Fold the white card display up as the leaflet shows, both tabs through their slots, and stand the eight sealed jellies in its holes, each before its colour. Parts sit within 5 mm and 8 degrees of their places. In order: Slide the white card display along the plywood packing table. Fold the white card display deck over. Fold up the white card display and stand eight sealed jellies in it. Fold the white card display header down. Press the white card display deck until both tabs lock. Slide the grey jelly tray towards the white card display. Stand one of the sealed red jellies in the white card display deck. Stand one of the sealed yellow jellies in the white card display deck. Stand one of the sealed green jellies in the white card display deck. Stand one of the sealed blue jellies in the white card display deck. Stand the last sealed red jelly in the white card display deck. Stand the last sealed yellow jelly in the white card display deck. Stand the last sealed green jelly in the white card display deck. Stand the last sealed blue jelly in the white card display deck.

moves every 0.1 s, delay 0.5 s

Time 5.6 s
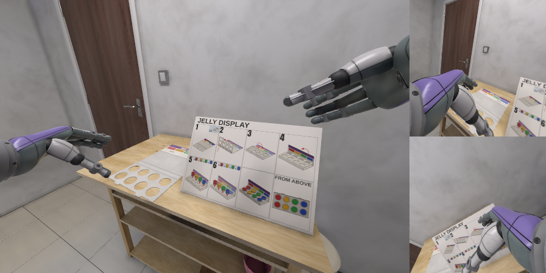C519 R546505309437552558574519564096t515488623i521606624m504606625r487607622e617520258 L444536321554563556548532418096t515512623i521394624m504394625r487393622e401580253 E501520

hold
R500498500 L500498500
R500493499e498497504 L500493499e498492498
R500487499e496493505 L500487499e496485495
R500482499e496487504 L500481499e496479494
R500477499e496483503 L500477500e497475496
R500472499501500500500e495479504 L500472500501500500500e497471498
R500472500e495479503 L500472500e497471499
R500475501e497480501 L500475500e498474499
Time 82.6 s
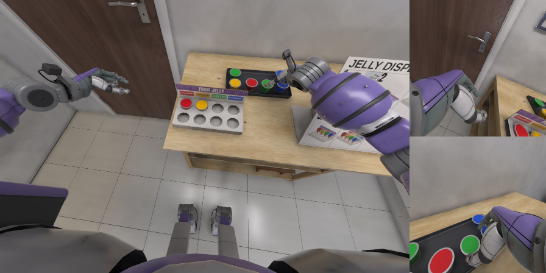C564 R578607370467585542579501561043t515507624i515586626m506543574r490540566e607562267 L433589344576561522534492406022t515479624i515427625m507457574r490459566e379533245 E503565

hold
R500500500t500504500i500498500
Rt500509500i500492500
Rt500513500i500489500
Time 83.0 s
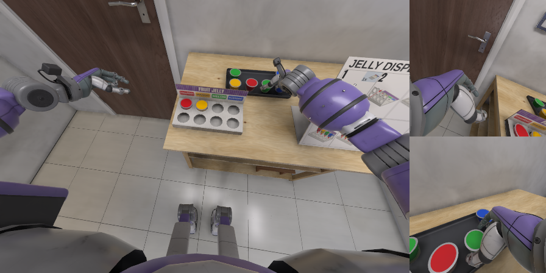C564 R577614372467585542579500561043t515507624i515586626m506543574r490540566e604565268 L433589344576561522534492406022t515479624i515427625m507457574r490459566e379533245 E503565

Rt500511500i500488500
Rt500505500i500497500
Rt500501500i500496499m500500499
Rt501505499i501492498m500500497r500500497
Rt500509498i501488498
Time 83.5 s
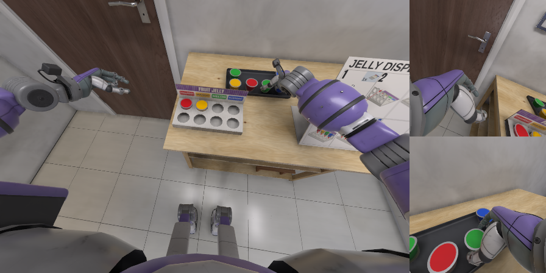C564 R577614372467585542579500561032t515515624i515579626m506543574r490540566e604565268 L433589344576561522534492406022t515479624i515427625m507457574r490459566e379533245 E503565

Ri501490499m500500497r500500497
Rt501513499i501489499m500500497r500500497
Rt501512499m500500497
Rm500500497r500500497
Rm500500497r500501497
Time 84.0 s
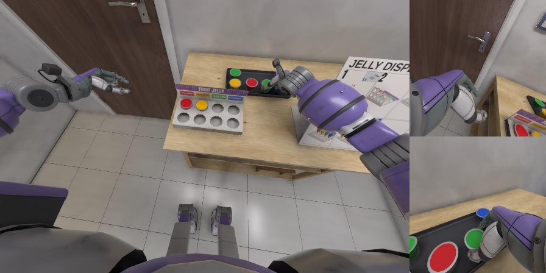C564 R577614372467585542579500561030t515515624i515577625m506544573r490540564e604565268 L433589344576561522534492406022t515479624i515427625m507457574r490459566e379533245 E503565

hold
Rm500500497r500501497
R500499500
hold
Rm500501498r500501499
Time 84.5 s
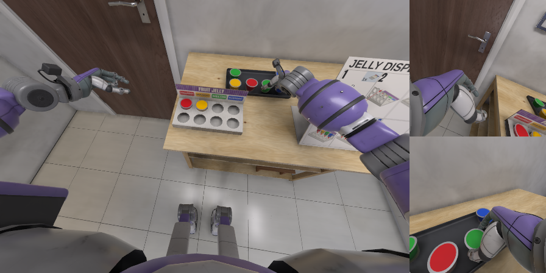C564 R577614372467585542579500561029t515516624i515577625m506544568r490540560e604565268 L433589344576561522534492406022t515479624i515427625m507457574r490459566e379533245 E503565

R500499500
hold
hold
R500482500e506490502
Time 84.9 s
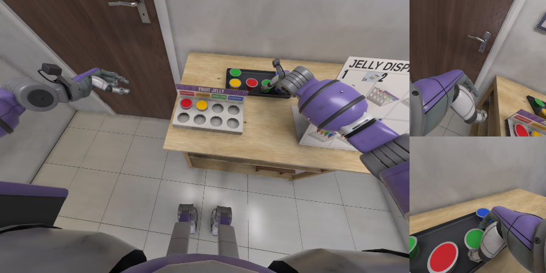C564 R577614372467585542579500561029t515516624i515577625m506544565r490542557e604565268 L433589344576561522534492406022t515479624i515427625m507457574r490459566e379533245 E503565

R499465498
R494464488
R486476475500501500500
R479489462500502500500
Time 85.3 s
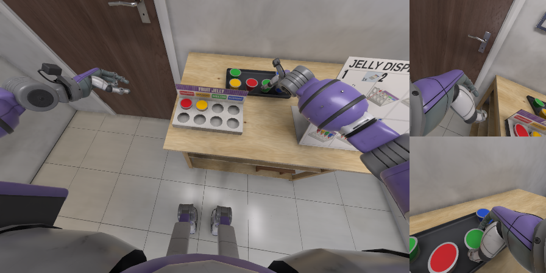C564 R577613372467585542579500561029t515516624i515577625m506545563r490543556e604565268 L433589344576561522534492406022t515479624i515427625m507457574r490459566e379533245 E503565

R474496453500503500500e510503482
R472501448e508504482
R471501448499502500500e504507484
R469501453499503500500e497511490
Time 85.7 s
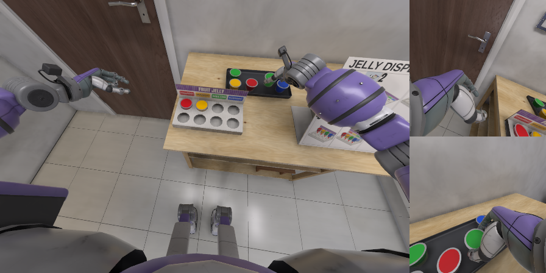C564 R574601367468585543580500560029t515516624i515577625m506545563r490543556e608561266 L433589344576561522534492406022t515479624i515427625m507457574r490459566e379533245 E503565

R464502459500503500500e490516498
R458502472500503500500e479521509
R452501485e467525520
R446500498499502500500e455525528
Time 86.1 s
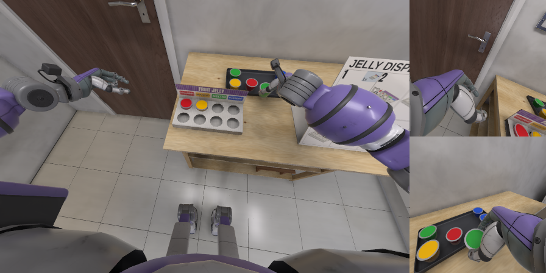C564 R563600347470585544582500557029t515516624i515577625m506545563r490543556e611563259 L433588344576561522534492406022t515479624i515427625m507457574r490459566e379533245 E503565

R443501506499503500500e448523532
R441501509500503500500e443518532
R445502510500503500500e447513526
R462507510e462508516
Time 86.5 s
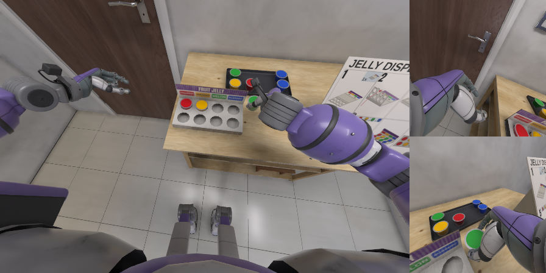C564 R547600335471584545584499554029t515516624i515577625m506545563r490543556e603571262 L433588344576561522534492406022t515479624i515427625m507457574r490459566e379533245 E503565

R481512510e481504506
R494511506
hold
hold
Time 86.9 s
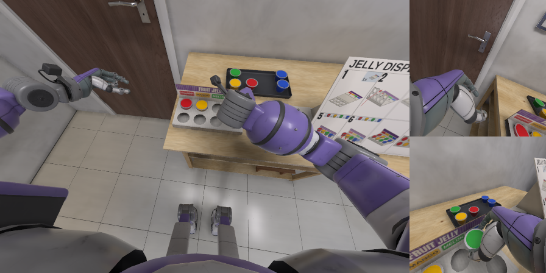C564 R523601338473585546586500550029t515516624i515577625m506545563r490543556e581578274 L433589344576561522534492406022t515479624i515427625m507457574r490459566e379533245 E503565

hold
R501508500
R501515500
R500519500
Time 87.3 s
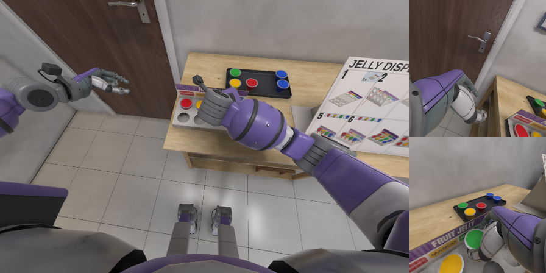C564 R518604341474585546587500550029t515516624i515577625m506545563r490543556e576579276 L433589344576561522534492406022t515479624i515427625m507457574r490459566e379533245 E503565

R500517500
R500515500
R500511500t501509499i501491499
Rt500503500i500497500
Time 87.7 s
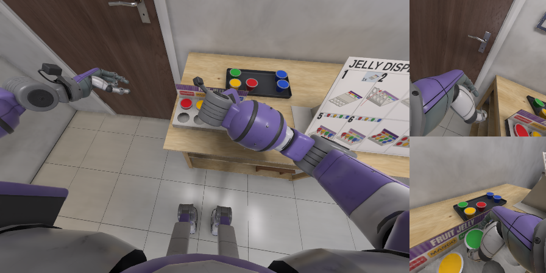C564 R518607340474585546587500550029t515516624i515577625m506545563r490543556e576580274 L433589344576561522534492406022t515479624i515427625m507457574r490459566e379533245 E503565

Rt500499500i500501500
Rt500498500i500501500
Rt499498500i500501500
Rt499497500i500502500
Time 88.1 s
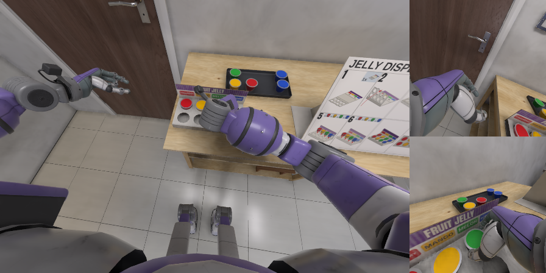C564 R519614341474585546587500550029t515516624i515577625m506545563r490543556e576582272 L433589344576561522534492406022t515479624i515427625m507457574r490459566e379533245 E503565

Rt499494500i500504500m500500502r500499502
Rt499493500i500504500m500499506r500499505
Rm500498507r500498506
Rt499496500i500501500m500499507r500498506
Rt499497500m500500505r500499505
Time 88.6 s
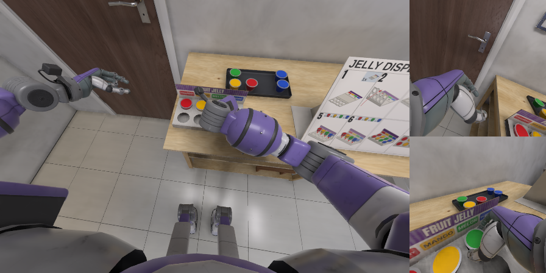C564 R518614341473585546587500550032t516515624i515579626m506545563r490543556e576582272 L433589344576561522534492406022t515479624i515427625m507457574r490459566e379533245 E503565

R500499500
R500498500t498495500i500503500m500501502
Rt499496500r500500501
Rt500499500m500500501
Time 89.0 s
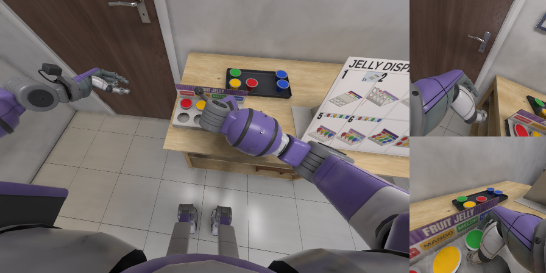C564 R518614341473585546587500550038t516510624i515583626m506543569r490541561e576582272 L433589344576561522534492406022t515479624i515427625m507457574r490459566e379533245 E503565

Rt501502500
hold
hold
hold
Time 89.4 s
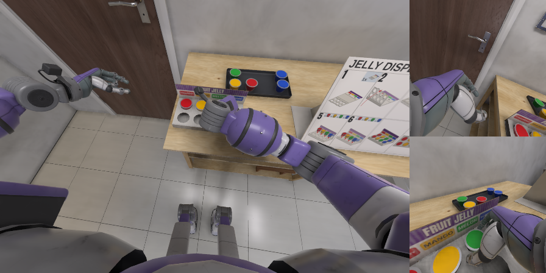C564 R518613340473585546587500550043t514506624i515585626m506544574r490540565e576582272 L433589344576561522534492406022t515479624i515427625m507457574r490459566e379533245 E503565

R502484498e504494505
R505469495e507491508
R515465492501502501500e514491503
R527473489502503501500e523493495
R542485489504505501500e535494483
R553497490506507501500e543494473
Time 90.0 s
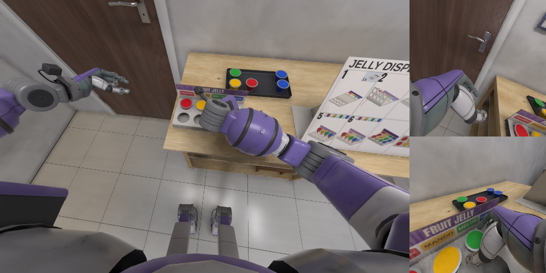C564 R519611340473585546587500550043t515507624i515586626m506544574r490540566e576581273 L433589344576561522534492406022t515479624i515427625m507457574r490459566e379533245 E503565

R557503491506507502500e545491468
R557503495506508502500e543487468
R553503503506508502500e536484473
R549503512507507502500e528484479
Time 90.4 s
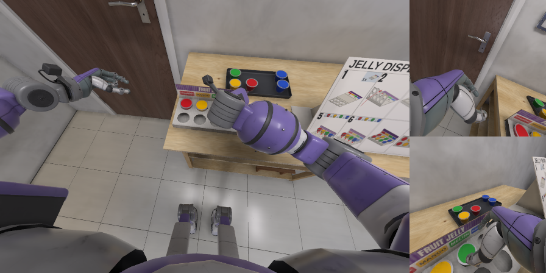C564 R529600336474583550589500546043t515507624i515586626m506544574r490540566e586578271 L434589344576561522534492406022t515479624i515427625m507457574r490459566e379533245 E503565

R546503523506507502500e520486487
R543503530506507502500e512489495
R542502535506507502500
R540503535506507502500
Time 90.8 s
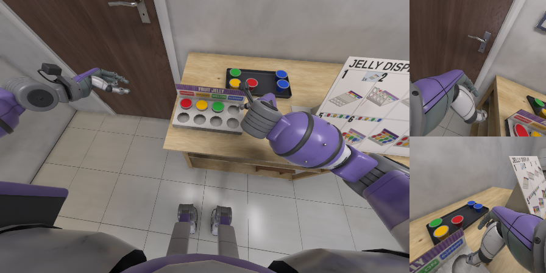C564 R552600335478577560593499536043t515507624i515586626m506544574r490540566e603573259 L433589344576561522534492406022t515479624i515427625m507457574r490459566e379533245 E503565

R541503537506507502500
R541503537506507502500e498497509
R541503537506508501500e496497512
R538502535506507501500
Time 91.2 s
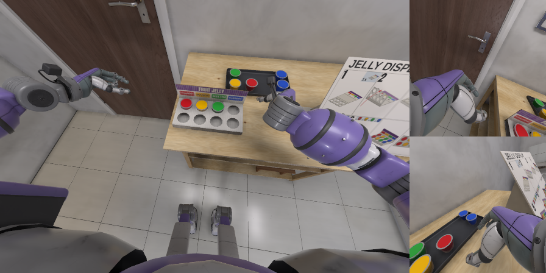C564 R571602347482571568596499527043t515507624i515586626m506544574r490540566e609568255 L433589344576561522534492406022t515479624i515427625m507457574r490459566e379533245 E503565

R524502522504504501500
R508501508
hold
hold
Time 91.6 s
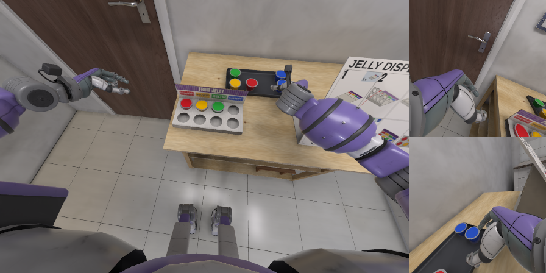C564 R589603362487564575599500517043t515507624i515586626m506544574r490540566e609567258 L433589344576561522534492406022t515479624i515427625m507457574r490459566e379533245 E503565

hold
hold
hold
R499500500
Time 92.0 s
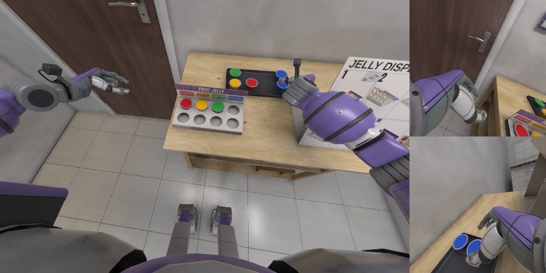C564 R595603368489562578599500513043t515507624i515586626m506544574r490540566e607567260 L433589344576561522534492406022t515479624i515427625m507457574r490459566e379533245 E503565

hold
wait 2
R499513504
R499525507
R498525507
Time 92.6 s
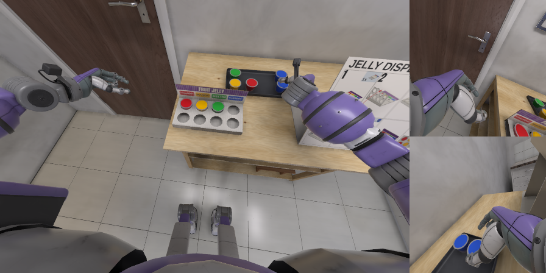C564 R595603368490562578599500513043t515507624i515586626m506544574r490540566e607567261 L433589344576561522534492406022t515479624i515427625m507457574r490459566e379533245 E503565

R500515505
R500510503
R500510502
R500507502
hold
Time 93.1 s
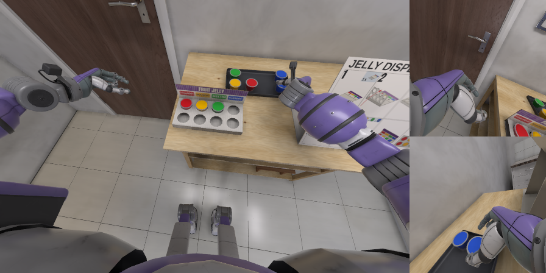C564 R594609370489562578599500513043t515507624i515586626m506544574r490540566e604570262 L433589344576561522534492406022t515479624i515427625m507457574r490459566e379533245 E503565

hold
Rt500502500i500498500
Rt500508500i500492500
Rt500511500i500489500
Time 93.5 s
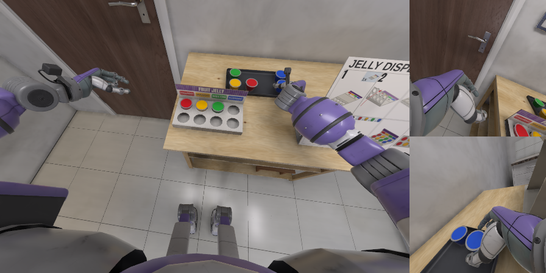C564 R594614371490562578599500513043t515507624i515586626m506544574r490540566e602572263 L433589344576561522534492406022t515479624i515427625m507457574r490459566e379533245 E503565

Rt500511500i500488500
Rt500509500i500495500
Rt500501500
Rt500505499i501492499m500500498r500500498
Rt501509499i502487498m500500497r500500497
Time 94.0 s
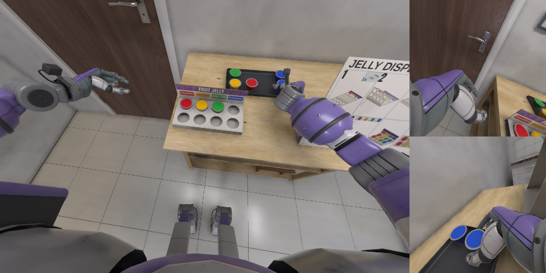C564 R594614372490562578599500513036t515511624i515581626m506544574r490540566e601572263 L433589344576561522534492406022t515479624i515427625m507457574r490459566e379533245 E503565

Ri502489498m500500497
Rt501513498i501487498m500500497r500500497
Rm500500497r500500497
Rt501514498i501488498m500500497
Rt501513498m500500497r500500497
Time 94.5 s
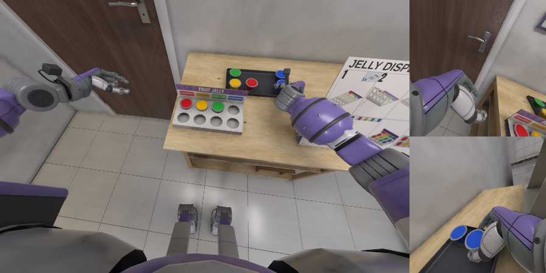C564 R594614372490562578599500513031t515515625i515577626m507544573r490540565e601572263 L433589344576561522534492406022t515479624i515427625m507457574r490459566e379533245 E503565

hold
Rm500500497r500501497
R500499499
Rt501512499m500500497
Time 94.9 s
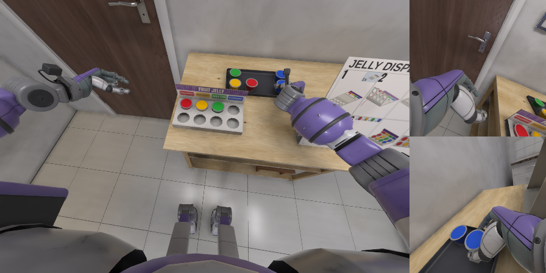C564 R594614372490562578599500513030t515515624i515576625m507544569r490540561e601572263 L433589344576561522534492406022t515479624i515427625m507457574r490459566e379533245 E503565

Rm500501498r500501499
hold
hold
R500482500t501513498m500501499r500501499e507491502
R499465499e513486501
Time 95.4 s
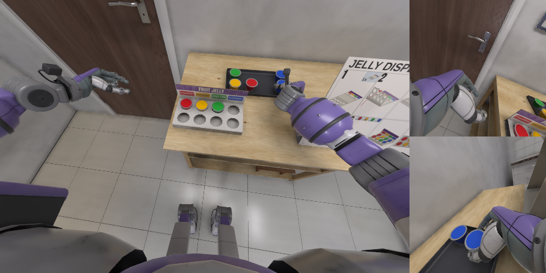C564 R594614371490562578599500513030t515515624i515576625m507544565r490541557e602572263 L433589344576561522534492406022t515479624i515427625m507457574r490459566e379533245 E503565

R491463491500499500500e514487496
R480476479499496500500e512493490
R470488469499494500500e511498484
R464497462499492499500e509501482
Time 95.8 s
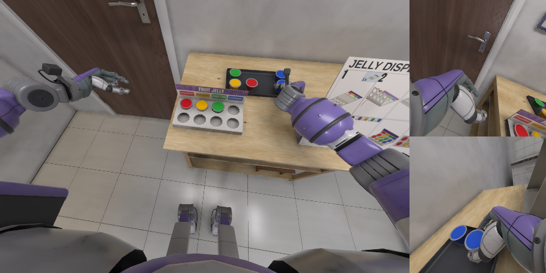C564 R594612371489562578599500513031t515515624i515576625m507545563r490542556e603571263 L433589344576561522534492406022t515479624i515427625m507457574r490459566e379533245 E503565

R460501459499492499500e507503483
R459500459499492500500
R458501459499491500500
R458501460499491500500
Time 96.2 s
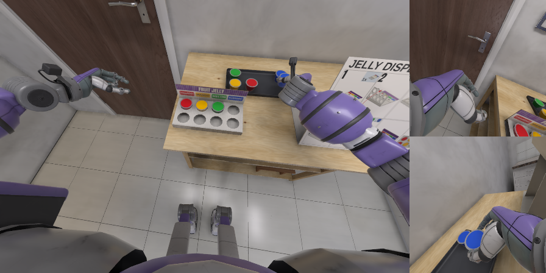C564 R587600364486562577598500518031t515515624i515576625m507545563r490543556e608567259 L433589344576561522534492406022t515479624i515427625m507457574r490459566e379533245 E503565

R457501464498491500500e495509493
R455500471499492500500e490511500
R450501484499491500500e480517509
R449502496499492500500e473520516
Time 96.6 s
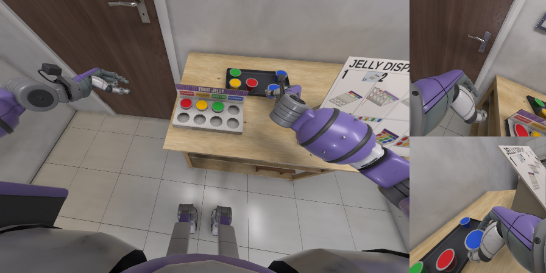C564 R570600347478563574596499529031t515515624i515576625m507545563r490543556e610569252 L433588344576561522534492406022t515479624i515427625m507457574r490459566e379533245 E503565

R453503505499493500500e471518519
R464504508499494500500e476512517
R481508508
R494510506
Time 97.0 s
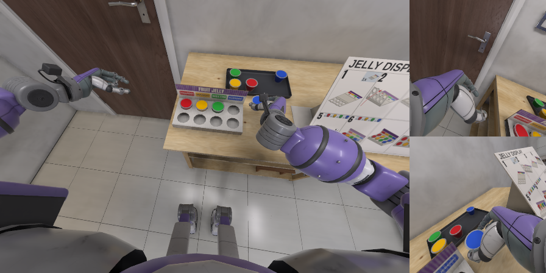C564 R551601335469565570591500541031t515515624i515576625m507545563r490543556e606574252 L433589344576561522534492406022t515479624i515427625m507457574r490459566e379533245 E503565

R500507504
hold
R500500500
hold
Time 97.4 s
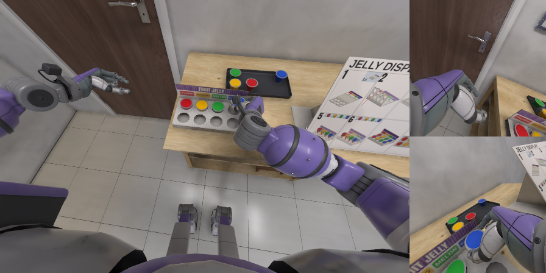C564 R536603337464566566588500548031t515515624i515576625m507545563r490543556e596580258 L433589344576561522534492406022t515479624i515427625m507457574r490459566e379533245 E503565

R500501500
R500507501t502512498i501488498
R500514501
R501518501
R501518500
R501514500e499501498
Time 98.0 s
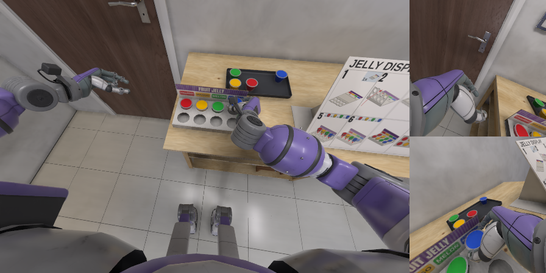C564 R535604338464566566588500548031t515515624i515576625m507545563r490543556e595580258 L433588344576561522534492406022t515479624i515427625m507457574r490459566e379533245 E503565

R500511500t501510499i501491499e499500500
Rt500503500i500497500
Rt500499500i500501500
Rt500499500i500501500
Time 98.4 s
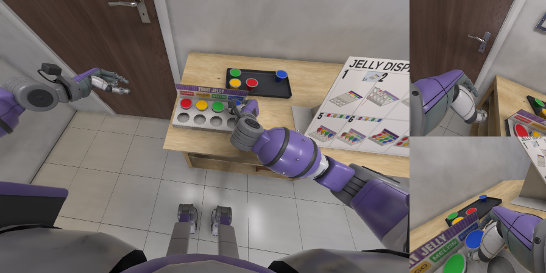C564 R536610338464566566588500548031t516515624i515576625m507545563r490543556e595582256 L433588344576561522534492406022t515479624i515427625m507457574r490459566e379533245 E503565

Rt500498500i500502500
Rt500498500i500502500
Rt500495500i500506500m500499502r500499502
Rt500497500i500506500m500499505r500499505
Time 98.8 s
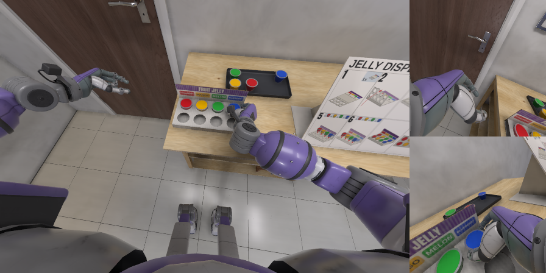C564 R536614338464566566588500548032t516514624i515576626m507545563r490543556e594582256 L433589344576561522534492406022t515479624i515427625m507457574r490459566e379533245 E503565

Ri500504500m500500506r500499505
Rt499501500i500501500m500500506r500499506
Rm500500506r500499505
R500499500m500499505r500499504
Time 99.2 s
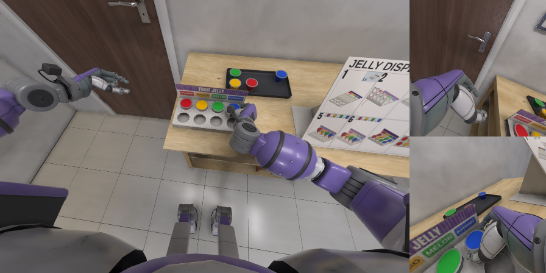C564 R536614338464566566588500548036t516512624i515579626m507545563r490543556e594582256 L433589344576561522534492406022t515479624i515427625m507457574r490459566e379533245 E503565

R499498499t500497500i500503500r500499503
Rt500497500
R499499500r500500501
Rm500500501
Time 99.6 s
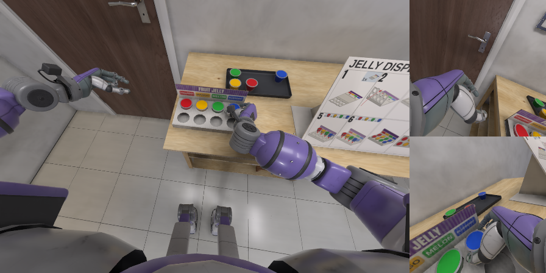C564 R536614338464566566588500548040t515509624i515584626m507545570r490541562e594582256 L433589344576561522534492406022t515479624i515427625m507457574r490459566e379533245 E503565

hold
hold
R502484496
R507470492
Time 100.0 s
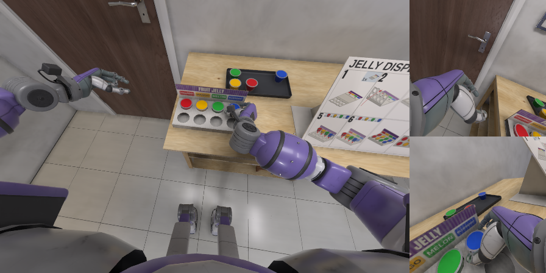C564 R535613338464566566588500548043t515507624i515586626m506544574r490540566e594582256 L433589344576561522534492406022t515479624i515427625m507457574r490459566e379533245 E503565

R519468489500498500500e524482495
R531477489500496500500e536474487
R542488496501494500500e543466480
R546498506501493501500e540463478
R540502522501493501500e528469488
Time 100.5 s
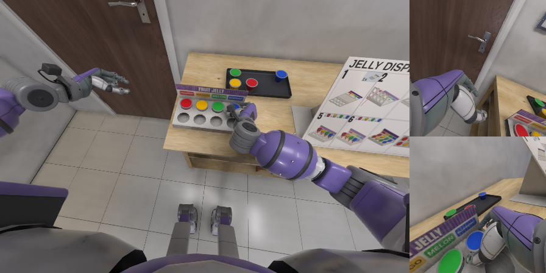C564 R536609337464565566588500548043t515507624i515586626m506544574r490540566e596580256 L433589344576561522534492406022t515479624i515427625m507457574r490459566e379533245 E503565

R531503535501493501500e514479501
R524503545501493501500e505488511
R521503550501493501500e499493516
R519503552502493501500e494496521
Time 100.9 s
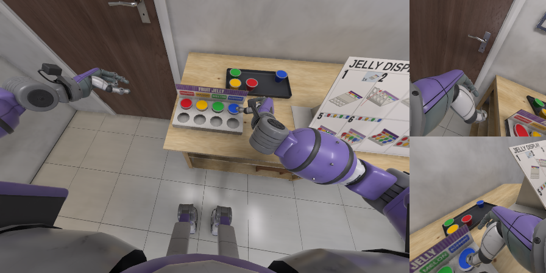C564 R549601334460565564585500553043t515507624i515587626m506544575r490540566e612568249 L433589344576561522534492406022t515479624i515427625m507457574r490459566e379533245 E503565

R519502550502493500500
R512502531
R504501512
R499501501500500500500
